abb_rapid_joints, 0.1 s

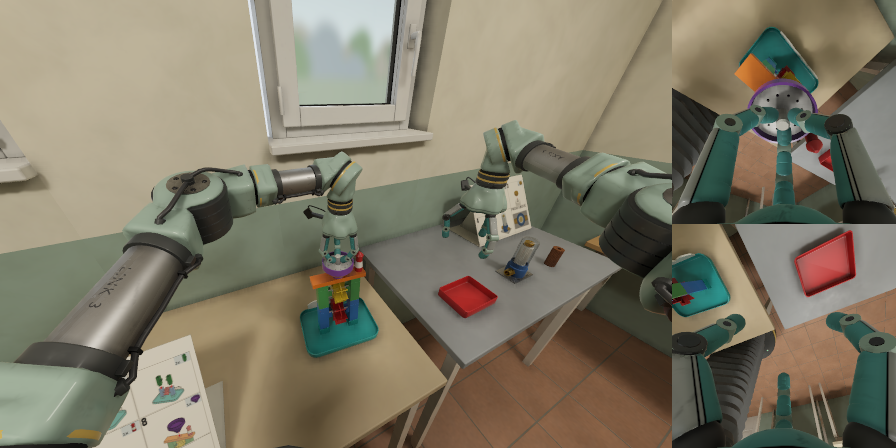R joints 109 24 -104 44 -114 120 -90, 646 -275 359, 0 1 -100, -36 -93 -1, 102, tips 0 -56 147, 52 30 147, -52 30 147. L joints 105 12 -102 66 -111 106 31, 604 67 299, 5 3 -100, 98 21 6, 14, tips 0 14 146, 14 -8 145, -13 -7 146. Torso joints 406. Base. Head 7 30. Camera 118 10 686, 86 11 -50, 13 -99 0
T_ROB_R: MoveAbsJ [108.6,24.1,-104.2,44.4,-114.4,119.9,-90.3], vmax, fine, tool0;
T_ROB_R: g_MoveTo 101.9;
T_ROB_R: Set_thumb [0.0,-56.3,146.7];
T_ROB_R: Set_index [52.0,30.3,146.9];
T_ROB_R: Set_middle [-52.3,29.9,146.7];
T_ROB_L: MoveAbsJ [104.9,11.9,-101.7,66.2,-110.7,106.3,31.1], vmax, fine, tool0;
T_ROB_L: g_MoveTo 13.6;
T_ROB_L: Set_thumb [0.0,13.7,145.7];
T_ROB_L: Set_index [13.9,-8.0,145.1];
T_ROB_L: Set_middle [-12.9,-7.0,145.8];
Set_torso [405.7];
Set_base [0.0,0.0,0.0];
Set_head [7.2,29.7];

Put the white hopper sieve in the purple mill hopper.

T_ROB_R: MoveAbsJ [108.6,24.1,-104.2,44.5,-114.4,119.9,-90.3], vmax, fine, tool0;
T_ROB_R: g_MoveTo 102.3;
T_ROB_R: Set_thumb [0.0,-56.7,146.8];
T_ROB_R: Set_index [52.4,30.4,146.8];
T_ROB_R: Set_middle [-52.0,29.7,146.7];
T_ROB_L: MoveAbsJ [104.8,12.0,-101.8,66.2,-110.8,106.2,31.1], vmax, fine, tool0;
T_ROB_L: g_MoveTo 18.3;
T_ROB_L: Set_thumb [0.0,17.7,145.7];
T_ROB_L: Set_index [15.9,-10.0,145.1];
T_ROB_L: Set_middle [-14.1,-8.7,146.1];
Set_head [7.4,29.7];
